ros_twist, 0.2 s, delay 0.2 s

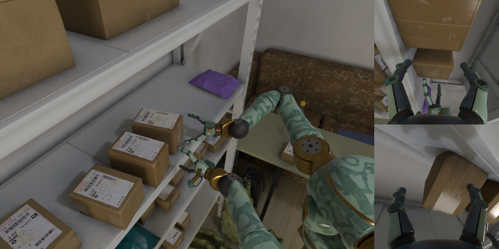R 357 -391 59, 87 -45 -20, 30 82 -49, 83, tips 0 -50 96, 0 48 97. L 412 -257 65, 62 -78 -5, 5 -3 100, 70, tips 0 40 96, 0 -41 97. Camera 513 251 640, -17 -74 -65, -97 23 0

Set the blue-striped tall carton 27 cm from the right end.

right_twist: {linear: {x: -0.017, y: -0.048, z: 0.005}, angular: {x: -0.63, y: 0.11, z: 0.22}}
right_gripper: {position: 0.062}
right_thumb: {thumb_x: 0.000, thumb_y: 0.010, thumb_z: -0.007}
right_index: {index_x: 0.000, index_y: 0.010, index_z: -0.008}
left_twist: {linear: {x: 0.010, y: -0.033, z: 0.005}, angular: {x: 0.00, y: -0.04, z: 0.05}}
left_gripper: {position: 0.070}
left_thumb: {thumb_x: 0.000, thumb_y: 0.000, thumb_z: 0.000}
left_index: {index_x: 0.000, index_y: 0.000, index_z: 0.000}
